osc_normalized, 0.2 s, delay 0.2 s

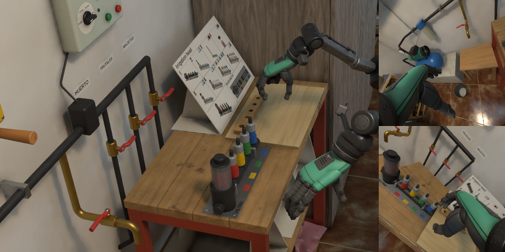R 453 -311 989, 3 0 -100, 98 -20 3, 50, tips 15 14 124, 23 79 125, 6 80 125, -10 40 66, -22 39 59. L 428 305 1075, -1 0 -100, -99 -17 0, 96, tips 15 12 123, 21 -106 124, 4 -106 125, -13 -107 122, -28 -104 102. Base. Camera 594 1346 1970, 7 -84 -54, -99 -1 -11

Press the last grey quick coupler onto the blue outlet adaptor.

[0.000, 0.000, 0.000, 0.000, 0.000, 0.000, -0.05, 0.000, 0.000, 0.000, 0.000, 0.000, 0.000, 0.000, 0.000, 0.000, 0.000, 0.000, 0.000, 0.000, 0.000, 0.000, 0.000, 0.000, 0.000, 0.000, 0.000, 0.000, -1.00, 0.000, 0.000, 0.000, 0.000, 0.000, 0.000, 0.000, 0.000, 0.000, 0.000, 0.000, 0.000, 0.000, 0.000, 0.000, 0.000, 0.000, 0.000]
